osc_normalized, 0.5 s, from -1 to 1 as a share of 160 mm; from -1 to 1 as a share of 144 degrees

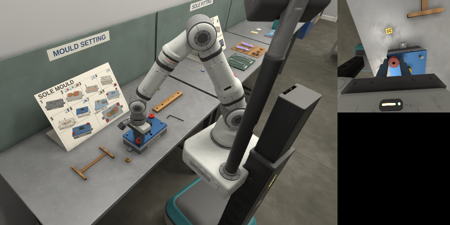R 311 342 77, 0 0 -100, 99 15 0, 31. Base. Camera -323 750 885, 56 -52 -64, -64 -77 6

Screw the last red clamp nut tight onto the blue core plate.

[0.001, 0.001, 0.039, 0.000, 0.000, 0.001, 0.17, 0.000, 0.000, 0.000]
